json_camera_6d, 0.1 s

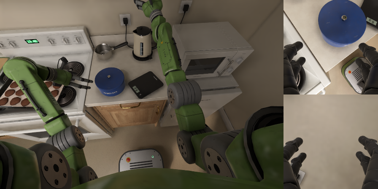R 17 -519 554, -31 -94 11, 89 -33 -32, 112, tips 18 -64 146, 18 64 147, -18 64 147, -18 -64 147. L -342 -80 643, 33 4 94, 86 40 -32, 112, tips 18 64 147, 18 -64 147, -18 -64 147, -18 64 147. Camera 695, 0 -52 -86
{"right": {"position": [0.017, -0.519, 0.554], "rotation": [-0.341, 0.005, -0.940, 0.886, -0.332, -0.324], "gripper": 0.112, "thumb": [0.018, -0.064, 0.146], "index": [0.018, 0.064, 0.147], "middle": [-0.018, 0.064, 0.147], "ring": [-0.018, -0.064, 0.147]}, "left": {"position": [-0.342, -0.080, 0.643], "rotation": [0.389, -0.916, -0.100, 0.858, 0.400, -0.321], "gripper": 0.112, "thumb": [0.018, 0.064, 0.147], "index": [0.018, -0.064, 0.147], "middle": [-0.018, -0.064, 0.147], "ring": [-0.018, 0.064, 0.147]}}

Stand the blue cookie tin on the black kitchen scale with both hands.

{"right": {"position": [-0.008, -0.505, 0.559], "rotation": [-0.313, 0.026, -0.949, 0.850, -0.438, -0.292], "gripper": 0.112, "thumb": [0.018, -0.064, 0.146], "index": [0.018, 0.064, 0.147], "middle": [-0.018, 0.064, 0.147], "ring": [-0.018, -0.064, 0.147]}, "left": {"position": [-0.341, -0.080, 0.645], "rotation": [0.396, -0.910, -0.122, 0.849, 0.414, -0.329], "gripper": 0.112, "thumb": [0.018, 0.064, 0.147], "index": [0.018, -0.064, 0.147], "middle": [-0.018, -0.064, 0.147], "ring": [-0.018, 0.064, 0.147]}}
